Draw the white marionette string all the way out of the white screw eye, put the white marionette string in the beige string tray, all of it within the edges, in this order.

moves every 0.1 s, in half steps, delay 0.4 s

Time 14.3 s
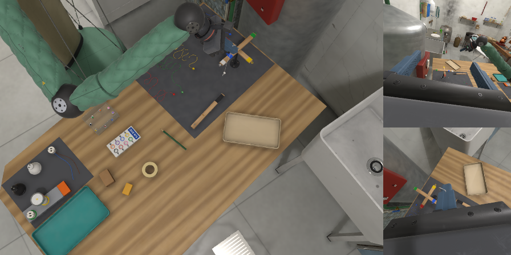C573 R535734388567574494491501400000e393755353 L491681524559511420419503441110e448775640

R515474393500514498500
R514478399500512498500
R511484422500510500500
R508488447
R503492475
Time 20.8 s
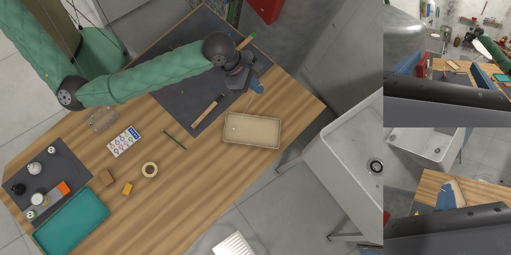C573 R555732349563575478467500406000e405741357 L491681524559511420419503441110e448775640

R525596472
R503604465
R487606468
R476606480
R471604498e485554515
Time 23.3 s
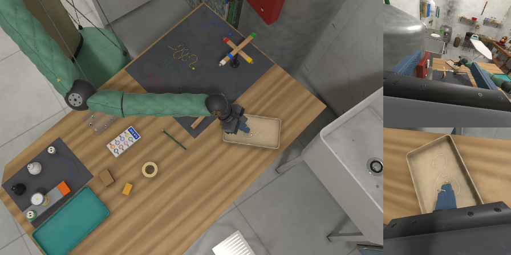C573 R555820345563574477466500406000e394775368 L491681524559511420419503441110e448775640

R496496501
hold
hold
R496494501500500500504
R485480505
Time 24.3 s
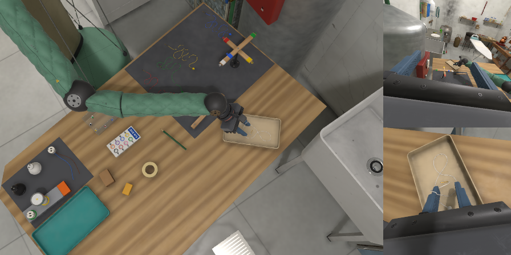C573 R553818346563574477466500406039e393775367 L491681524559511420419503441110e448775640

R456414515
R458412515500500500506
R467430511
R477448507
R486474503
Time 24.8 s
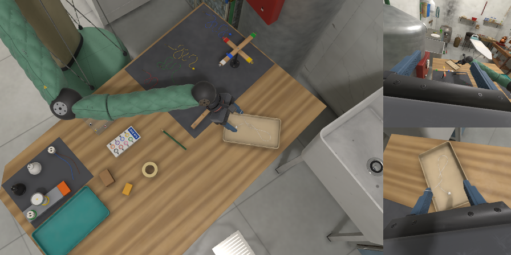C573 R542801350563574477466500406069e383774358 L491681524559511420419503441110e447775641

hold
hold
hold
hold
hold
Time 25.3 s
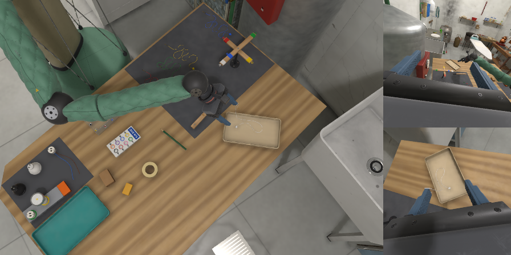C573 R536788352563574477466500406075e378770353 L491681524559511420419503441110e448775640

hold
hold
hold
hold
hold
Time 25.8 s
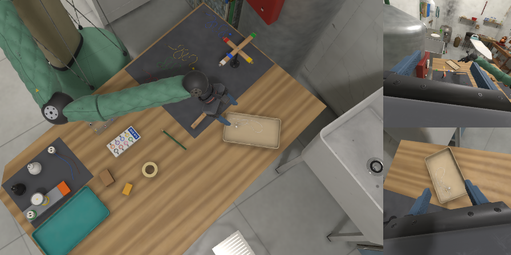C573 R536788352563574477466500406075e377770353 L491681524559511420419503441110e448775640

hold
hold
hold
hold
hold
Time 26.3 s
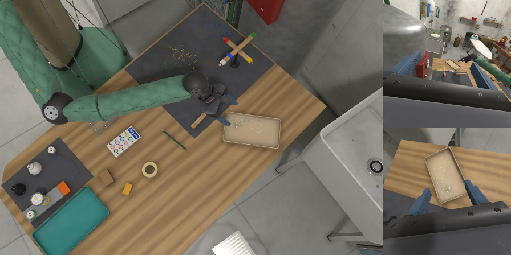C573 R536788352563574477466500406075e377770353 L491681524559511420419503441110e448775640

hold
hold
hold
hold
hold
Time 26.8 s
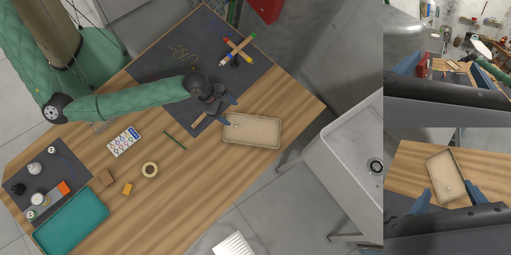C573 R536788352563574477466500406075e377770353 L491681524559511420419503441110e448775640

done
